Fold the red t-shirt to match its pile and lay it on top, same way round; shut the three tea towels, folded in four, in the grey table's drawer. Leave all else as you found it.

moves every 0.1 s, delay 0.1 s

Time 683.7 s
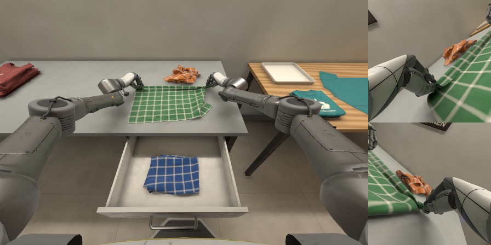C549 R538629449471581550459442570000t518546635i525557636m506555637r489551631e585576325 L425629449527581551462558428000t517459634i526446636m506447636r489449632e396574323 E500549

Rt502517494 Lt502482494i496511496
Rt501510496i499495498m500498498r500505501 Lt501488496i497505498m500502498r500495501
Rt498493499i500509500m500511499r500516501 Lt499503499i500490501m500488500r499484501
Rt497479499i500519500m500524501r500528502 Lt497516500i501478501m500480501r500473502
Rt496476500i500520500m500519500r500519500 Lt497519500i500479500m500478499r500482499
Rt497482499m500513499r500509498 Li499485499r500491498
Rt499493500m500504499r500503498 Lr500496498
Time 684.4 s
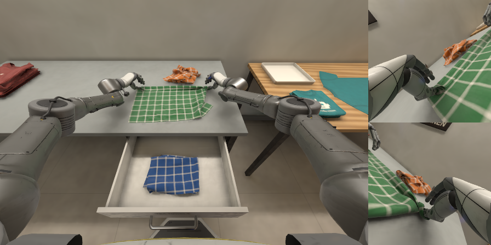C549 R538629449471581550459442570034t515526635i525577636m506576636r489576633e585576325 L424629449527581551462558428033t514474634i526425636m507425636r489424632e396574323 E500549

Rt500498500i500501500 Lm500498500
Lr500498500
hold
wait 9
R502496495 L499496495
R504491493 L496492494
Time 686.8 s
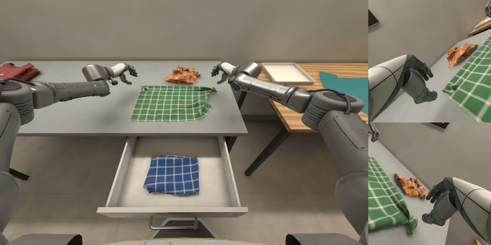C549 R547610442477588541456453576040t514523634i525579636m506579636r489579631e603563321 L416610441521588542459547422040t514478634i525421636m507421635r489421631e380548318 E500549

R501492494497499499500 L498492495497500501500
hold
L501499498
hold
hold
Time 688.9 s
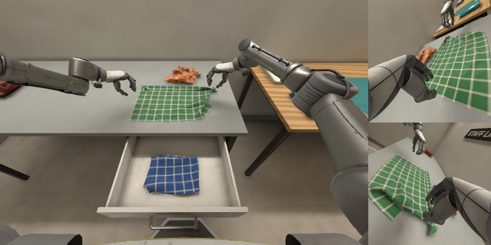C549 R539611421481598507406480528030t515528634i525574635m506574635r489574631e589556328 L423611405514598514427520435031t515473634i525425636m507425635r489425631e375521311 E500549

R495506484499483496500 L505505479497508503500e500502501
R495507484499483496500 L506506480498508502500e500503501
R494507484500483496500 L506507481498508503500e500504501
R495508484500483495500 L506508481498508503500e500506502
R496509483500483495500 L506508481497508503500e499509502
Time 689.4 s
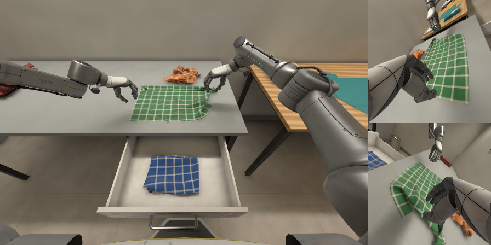C549 R536614414486599503401486498030t515528634i525574635m506574635r489574631e580556332 L425615394510599509417513446031t515473634i525425636m507425635r489425631e373521309 E500549

R495510483500483496500 L505509482497508503500
R496510484500483496500 L504510483498508503500e501509504
R496511484500483496500 L505510484498508502500e501510504
R495511483500483496500 L505511485498508502500e503508505
R495512483500483495500 L506512486498508503500e506507508
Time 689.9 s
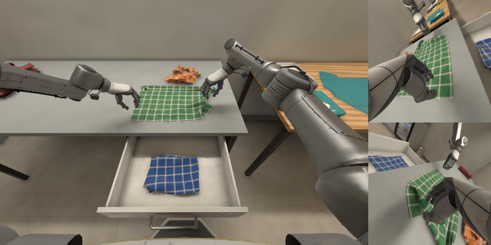C549 R534620408492600500405492470030t515528634i525574635m506574635r489574631e570557334 L427620386506600504410507457031t515473634i525425636m507425635r489425631e372524309 E500549

R496512483500484495500e458500503 L505511487498508503500e506508508
R497509484500487496500e471503501 L504509490498507502500e504509505
R499507486500490497500e486507500 L503507493499505502500e503509506
L503503495
R501500492500498499500
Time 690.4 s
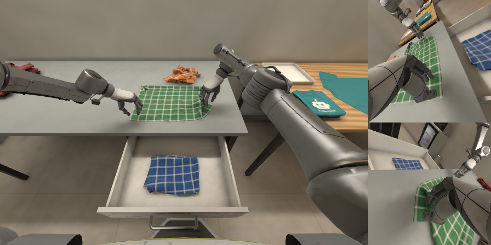C549 R532626402498600500417498445030t515528634i525574635m506574635r489574631e556558335 L429626380501600501405501469031t515473634i525425636m507425635r489425631e374527310 E500549

L501498499
hold
hold
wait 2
L501498500
hold
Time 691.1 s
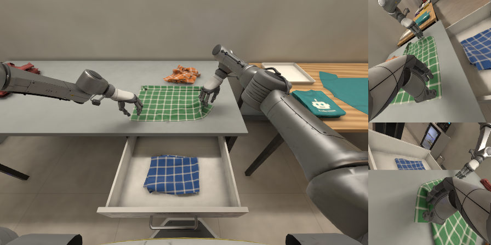C549 R532626402499600499417499444030t515528634i525574635m506574635r489574631e556559335 L429626380501600501405501469031t515473634i525425636m507425635r489425631e373527310 E500549

hold
hold
L501499499
L501499498 B501500500
R501499492 L501499496 B503500500
R501499490 L501499494 B505500500
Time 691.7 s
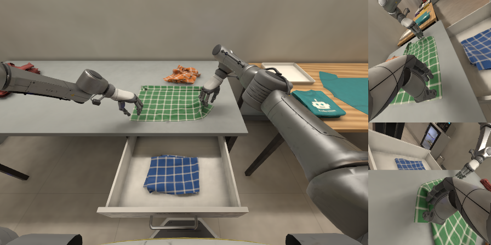C549 R532626402499600500417499444030t515528634i525574635m506574635r489574631e561560335 L429626380501600501405501469031t515473634i525425636m507425635r489425631e373527311 E500549

R502499489 L502499493 B506500500
R501498489 L502499491 B507500500
R501499488 L500499490 B509500500
R501499487 L500499490 B510500500
R501499488 L500499490 B510500500
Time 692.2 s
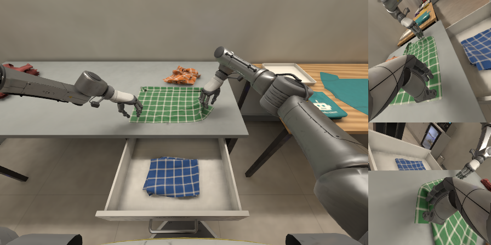C549 R532626398500600500417500444030t515528634i525574635m506574635r489574631e573563332 L429626377501600501405501469031t515473634i525425636m507425635r489425631e372526309 E500549

R501499488 L501499489 B510500500
R500499488e510500497 L501498488 B510500500
R501499488 L500499489 B510500500
R501498489 L501499490 B509500500
R501499491 L501499491 B508500500
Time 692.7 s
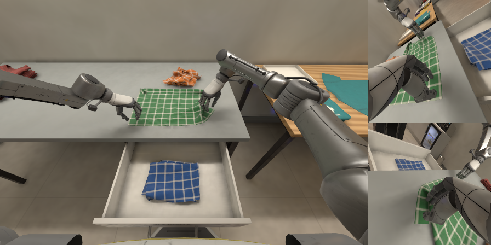C549 R532626392499600500417499444030t515528634i525574635m506574635r489574631e584564330 L429626371501600501405501469031t515473634i525425636m507425635r489425631e369524306 E500549

R501499492 L501499492 B507500500
R501499493 L500498494 B506500500
R501499494 L501498495
B502500500
hold
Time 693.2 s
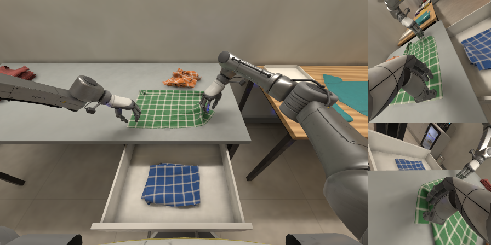C549 R532626388499600500417499444030t515528634i525574635m506574635r489574631e587565328 L429626368501600501405501469031t515473634i525425636m507425635r489425631e368523304 E500549

hold
hold
hold
R502502499 L500502500
R503506500 L500506502
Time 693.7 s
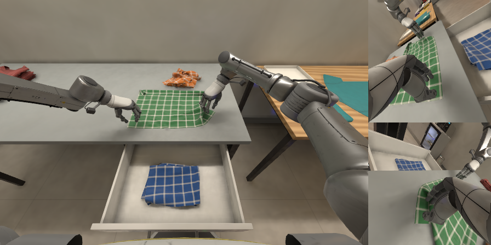C549 R532626389499600500417499444030t515528634i525574635m506574635r489574631e587565328 L429626369501600501405501469031t515473634i525425636m507425635r489425631e368524304 E500549

R504511501 L500511503
R503513501 L500515502
R502513500 L500513501
R501509499 L501509499
R501504498
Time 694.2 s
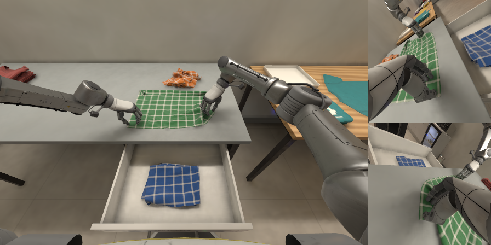C549 R533633390499600499417499444030t515528634i525574635m506574635r489574631e585568328 L429633370501600501405501469031t515473634i525425636m507425635r489425631e368529306 E500549

hold
L500499499
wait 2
L501499499
R501499500
R502499501
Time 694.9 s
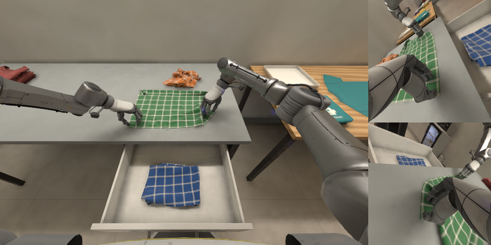C549 R533633390499600500417499444030t515528634i525574635m506574635r489574631e585568328 L429633370501600501405501469031t515473634i525425636m507425635r489425631e368529306 E500549

hold
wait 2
R501500498 L501500499
R501501498 L501501499
L501502499
R500501499
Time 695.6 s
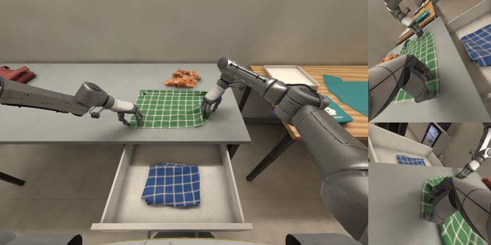C549 R534633390499600500417499444030t515528634i525574635m506574635r489574631e584568328 L429633370501600501405501469031t515473634i525426636m507425635r489425631e368530306 E500549

L500501499
L500502499
R501502499t500499501 Lt500501501i500499500
hold
L500503499
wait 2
Rt500502500i500498500m500498500r500498500 Lt500498500i500503500m500502500r500502500
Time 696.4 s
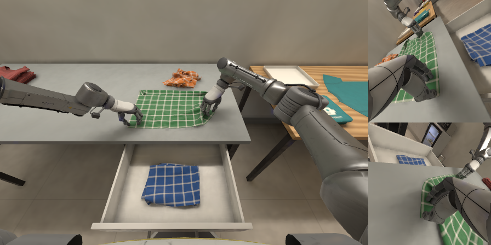C549 R534633391499600500417499444030t515528634i525574635m506574635r489574631e584568329 L429634370501600501405501469032t515473634i525425636m507425635r489425631e369530307 E500549

R501501499499501501500t501505500i500495500m500496500r500495500 L500502499t501495500i500505500m500505500r500504500
Ri500495500m500496500 L500502499499500499500i500506500r500504500
Rt501505500i500495500m500496500r500495500 Lt501495500i500506500m500505500r500504500
Rt501505500i500495500m500496500r500495500 Lt501495500i500506500m500505500r500504500
R501501499i500495500m500496500r500495500 L499502498500500500500i500506500m500505500r500504500
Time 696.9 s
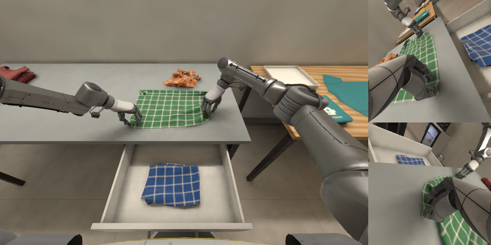C549 R534633391499600499416498445019t516533634i525568636m506569635r489568631e584568329 L429633370501600500405501469021t515469634i525432636m507431635r489430631e369530307 E500549

Rt501504500i500494500m500495500r500495500 Lt501495500i500507499m500505500r500505500
Rt501504500i500494500m500495500r500495500 Lt501495500i500507499m500505500r500505500
Rt501504500i500494500m500495500r500495500 Lt501495500i500506500m500505500r500505500
Rt501504500i500494500m500495500r500495500 Lt501495500i500505500m500505500r500505500
R502501499t501504500i500493499m500495500r500495500 L500502499t501495500i500506500m500505500r500505500
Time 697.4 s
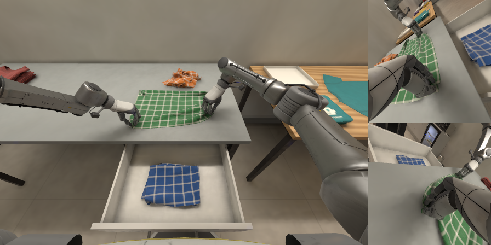C549 R534633391498600499416498445003t517540634i525558636m506561635r489560632e584568329 L429633370501600500405501469004t517461634i525441636m507440635r489439631e368530307 E500549

Rt501504500i500493499m500495500r500494500 L499502498t501495500i500506499m500505500r500505500
Rt501505500i499494499m500495500r500494500 Lt501495500i500507499m500505500r500505500
R501502498t501505500m500495500r500495499 Lt501494500i499503499m500506500r500505500
Ri499496499m500494500 Lt501495499i498505499m500503499r500505500
R501502499t501509498i498493498m500497499 Lt502487496i497509497m499506497
